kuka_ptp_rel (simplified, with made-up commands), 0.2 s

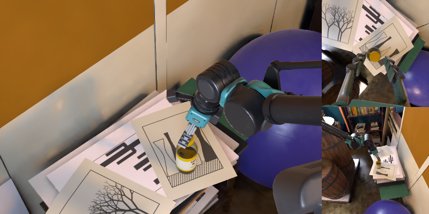R joints -98 36 131 4 76 158, 94 676 792, -10 24 -97, 87 49 2, 53. Camera -405 69 1937, 34 50 -80, 81 -58 -2

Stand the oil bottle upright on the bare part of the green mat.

PTP_REL {A1 0.77, A2 -1.83, A3 4.36, A4 2.46, A5 -7.54, A6 0.59}
GRIP(62.1)
